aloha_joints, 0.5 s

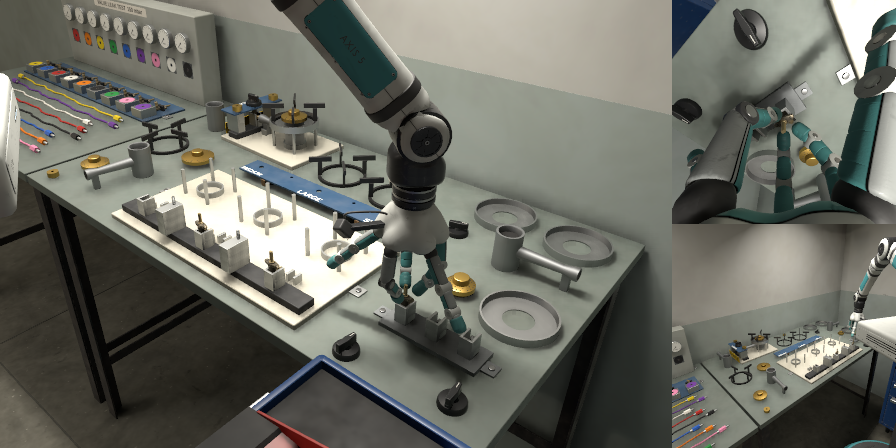R joints 17 58 83 0 39 -42, 642 -172 57, 0 0 -100, 91 42 0, 20, tips 0 -18 147, 113 -37 129, 11 15 146, -11 14 147, -111 -36 131. Torso joints 787. Base. Camera 258 -774 589, 35 78 -51, 91 -41 0
[0.289, 1.008, 1.447, 0.002, 0.687, -0.729, 0.13, 0.000, -0.018, 0.147, 0.113, -0.037, 0.129, 0.011, 0.015, 0.146, -0.011, 0.014, 0.147, -0.111, -0.036, 0.131, 0.787, 0.000, 0.000, 0.000]

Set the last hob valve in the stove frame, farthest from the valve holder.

[0.290, 1.007, 1.448, 0.002, 0.687, -0.730, 0.06, 0.000, -0.011, 0.147, 0.113, -0.037, 0.129, 0.008, 0.011, 0.146, -0.008, 0.010, 0.147, -0.113, -0.037, 0.129, 0.787, 0.000, 0.000, 0.000]
